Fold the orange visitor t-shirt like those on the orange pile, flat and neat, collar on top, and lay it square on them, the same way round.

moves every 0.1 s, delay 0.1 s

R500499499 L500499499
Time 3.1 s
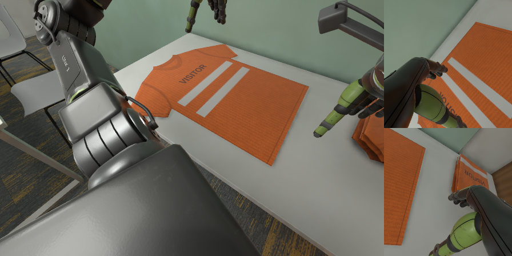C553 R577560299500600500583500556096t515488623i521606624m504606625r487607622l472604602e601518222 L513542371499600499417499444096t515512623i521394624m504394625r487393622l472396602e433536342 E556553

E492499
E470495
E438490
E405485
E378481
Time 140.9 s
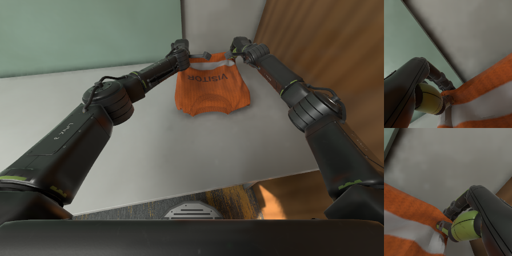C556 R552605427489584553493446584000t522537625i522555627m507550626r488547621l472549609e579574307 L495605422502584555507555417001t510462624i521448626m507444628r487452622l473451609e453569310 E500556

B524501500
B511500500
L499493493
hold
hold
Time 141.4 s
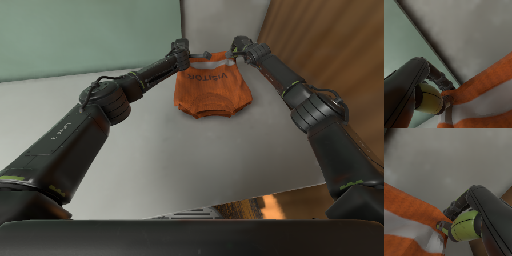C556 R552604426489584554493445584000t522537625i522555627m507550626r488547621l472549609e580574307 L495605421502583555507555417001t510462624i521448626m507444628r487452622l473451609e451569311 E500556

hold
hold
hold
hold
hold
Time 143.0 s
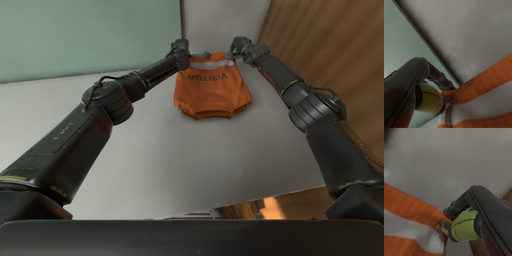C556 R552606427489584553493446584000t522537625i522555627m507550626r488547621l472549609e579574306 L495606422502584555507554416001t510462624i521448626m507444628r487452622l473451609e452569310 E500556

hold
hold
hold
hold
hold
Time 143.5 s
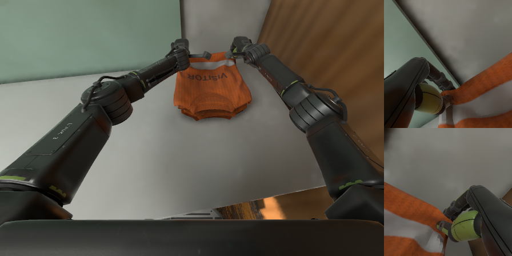C556 R552605427489584554493446584000t522537625i522555627m507550626r488547621l472549609e579574307 L495605422502584555507555417001t510462624i521448626m507444628r487452622l473451609e452569312 E500556

hold
R499497497
hold
hold
R499500499 L499500499
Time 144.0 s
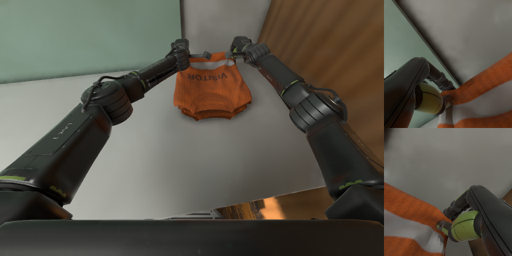C556 R552605427489584553493446584000t522537625i522555627m507550626r488547621l472549609e579574307 L495605422502584555507555417001t510462624i521448626m507444628r487452622l473451609e452569311 E500556

R498502499501500500500 L499502499
R498503499 L499504499501500500500
R498505499501500500500 L499504500
R498505500502500500500 L499505500502500500500
R499505500 L498505500
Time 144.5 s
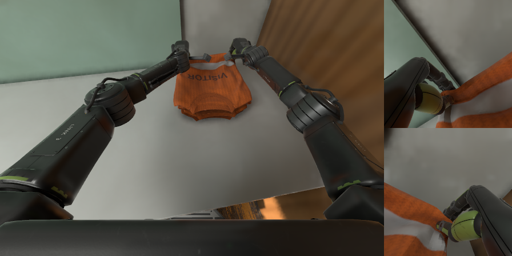C556 R551608428488583555493444583000t522537625i522555627m507550626r488547621l472549609e577575307 L495608423502583556507556417001t510462624i521448626m507444628r487452622l473451609e454570311 E500556

R498505499502500500500 L498505500
R498504499 L498504500501500500500
R499504499 L499504499
R499502499501500500500 L498503499501499500500
hold
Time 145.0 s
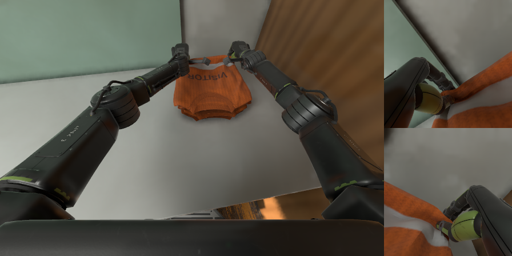C556 R551610428488582556493443582000t522537625i522555627m507550626r488547621l472549609e575575308 L495611423502582557507557418001t510462624i521448626m507444628r487452622l473451609e456571310 E500556

L499499498
hold
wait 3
R498499497
hold
hold
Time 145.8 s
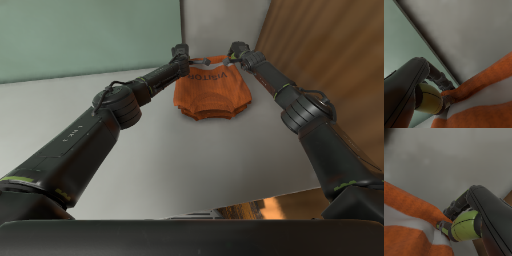C556 R551611428488582556493443582000t522537625i522555627m507550626r488547621l472549609e575576308 L495611424502582557507557418001t510462624i521448626m507444628r487452622l473451609e457571310 E500556

hold
Rt499541477 L499498498
Rt497531485i498479491m498493495r499506501l499505501 Lt509470485i498516492m498510493r500496500l498495501
R499498498t494507496i499499498m498508499r499517502l498515501 L499497498t506494497i500496499m498495498r500486501l498488501
R499497498t493487499i500514498m498518500r499522502l500522500 L499497498t505514500i498483500m498488498r499478500l500477500
Rt494483500i501517499m500521500r500520500l501516500 L499497498t505519501i496480500m499487498r500483499l500483500
R499497497t495481501i501516498m500517499r501510498l501509499 L499497498t503520501i497482499m499489499r501489499l501492499
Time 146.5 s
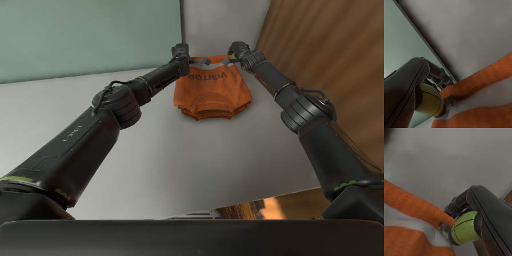C556 R551611429488582557493443582016t517532623i521563626m504563626r487566623l471568610e575575308 L495610424502582557507557418016t514467623i522437626m504434626r486434622l471433610e457571310 E500556

R499497497t497487500i500507499m500507499l501505499 L499497498500501500500t500509501i499493500m500495500l501495499
R499498497t498491500i500501500m500501500 Lm500499500
R499498497i500498501m500498501 L499498498i500502500
R499498497m500498500 L499497498
R499498497
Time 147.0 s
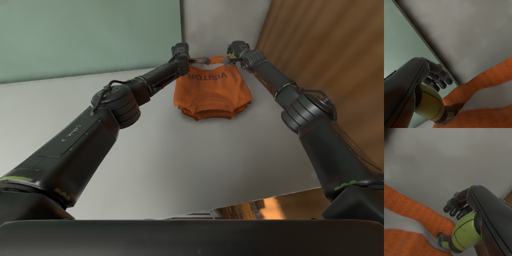C556 R551610429488582557493442581039t514519624i521573626m504573626r488572621l472575609e575575308 L495610424502582557507557418037t515480624i521427625m504427625r487427622l472425609e457571310 E500556

Rt499497501
R499498497500499499500 L499498498t500499500
Rt500498501
Rt500499500
hold
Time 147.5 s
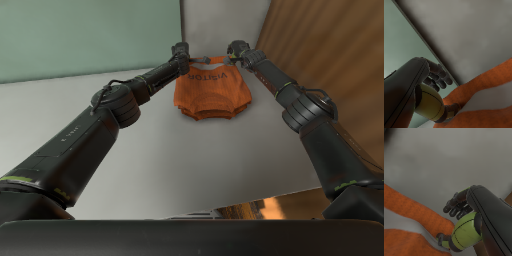C556 R551610429488582556492443581038t514519624i521572626m504572625r488572621l472575609e575575308 L495609424502582557507557418036t515479625i521428625m504427625r487427622l472425609e457571310 E500556

R499498498t500492500i500507500m500507500r500507500l500506500 Lt500506500i500494500m500494500r500494500l500494500
R499496499t500491500 L499496499501500500500t500507500i500493500r500493500l500493500
R499493500t500491500l500505500 L498493500m500495500
R500489501500501501500t500493500 L497489501t500504500
R501485502 L496486502
R500484500t500499500 L497484500t500501500
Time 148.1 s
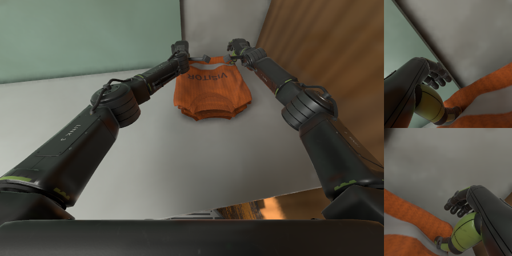C556 R551608430488582556493443582053t515511624i521579626m504579625r488579621l472581609e574572309 L495607425502582558507558419049t515485625i521421625m504421625r487421622l472419609e457570310 E500556

R499484498499500500500t500504500 L498484498499500499500
R499483497t500505500 L498485497
R499483496499500500500e505489501 L498484497499500500500t500499500
R499483495499500500500 L499484496499500500500
R499483494499500499500 L499484495499500500500
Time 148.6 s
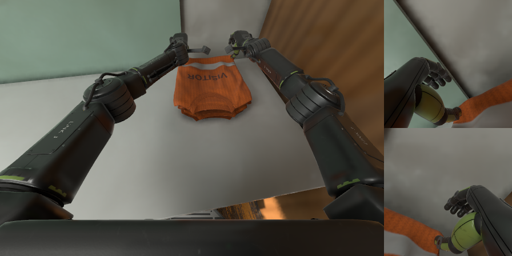C556 R552599431488583555493444583051t515513624i521579626m504579625r488579621l472581609e577566310 L494599425502582557507556418050t515486625i521421625m504421625r487420622l472419609e453566312 E500556

R499487493499500499500 L499487495
R499490494499500500500 L499489495499500500500
R499494495
hold
hold
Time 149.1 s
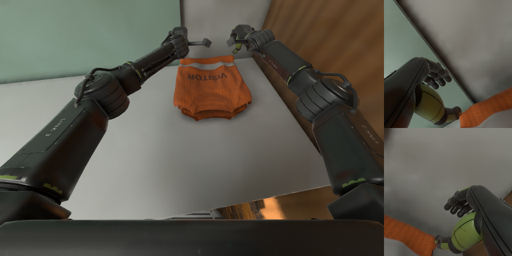C556 R552594429488583554493445583050t515514624i521579626m504579625r488579621l472581609e580565309 L494594424502583555507555417050t515486625i521421625m504421625r487420622l472419609e451564312 E500556

hold
B496500500
B484500500
L499497496 B469500500
B455500500
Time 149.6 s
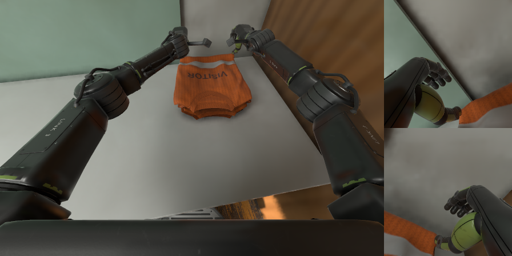C556 R552595428488584553493446584050t515514624i521579626m504579625r488579621l472581609e581565306 L494596422502584555507554416050t515486625i521421625m504421625r487420622l472419609e450564309 E500556

B447500500
B445500500
B450500500
B461500500
B476500500
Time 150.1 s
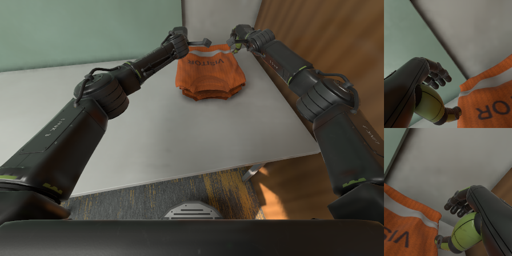C556 R552594430488583554493445583050t515514624i521579626m504579625r488579621l472581609e580565312 L494594424502583556507556417050t515486625i521421625m504421625r487420622l472419609e451564314 E500556

hold
hold
hold
hold
hold
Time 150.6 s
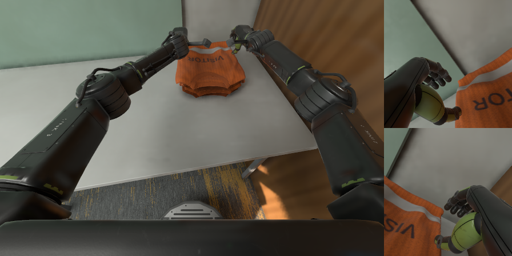C556 R552595429488584553493446584050t515514624i521579626m504579625r488579621l472581609e580565308 L494595423502584555507555417050t515486625i521421625m504421625r487420622l472419609e451564311 E500556

hold
hold
hold
hold
hold
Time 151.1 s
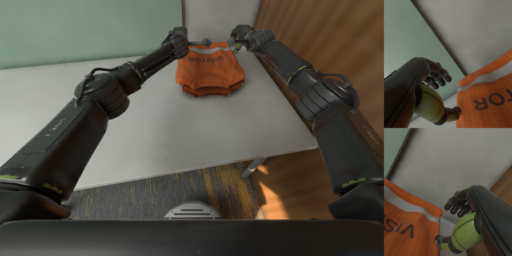C556 R552594429488584554493445583050t515514624i521579626m504579625r488579621l472581609e580565309 L494594424502583555507555417050t515486625i521421625m504421625r487420622l472419609e451564312 E500556

L499498489
L500498480501500500500
L500499470502501501500
L502500463502501501500
L502500459502501501500e471510494
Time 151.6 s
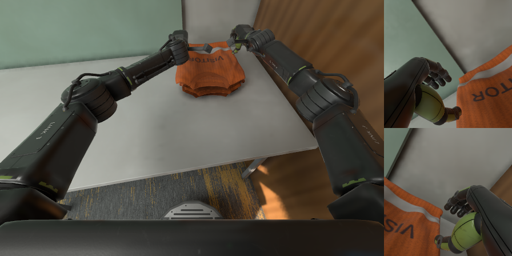C556 R552594429488584554493445583050t515514624i521579626m504579625r488579621l472581609e580565309 L494594414502582557506557418050t515486625i521421625m504421625r487420622l472419609e442567311 E500556

L504499459502501501500e476507494
L505499460502501501500e481508494
L506500461502501501500e486508495
L506501461e489508495
L506500461502501501500e491507495
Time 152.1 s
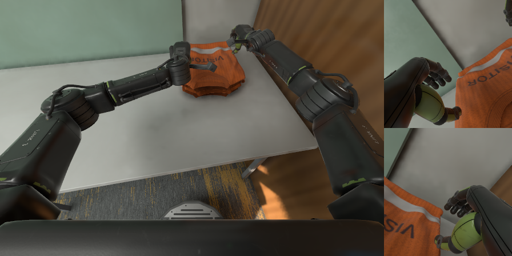C556 R552594429488584554493445583050t515514624i521579626m504579625r488579621l472581609e580565309 L497594391502579561504561421050t515486625i521421625m504421625r487420622l472419609e428573308 E500556

L507502461504502501500e492508495
L508504461505503501500
L509508461506503501500
L511511462506504501500
L511515464506504502500e500515494
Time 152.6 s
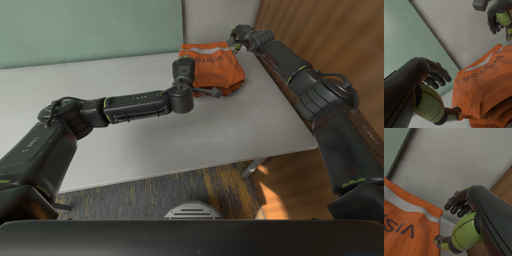C556 R552594429488584554493445583050t515514624i521579626m504579625r488579621l472581609e580565309 L502596373504574568499568426050t515486625i521421625m504421625r487420622l472419609e424578305 E500556

L511516466507504502500e501514494
L511519468508505500500e502517492
L511523471508505499500e501519490
L508522478506504499500e502517492
L506516485504503500500
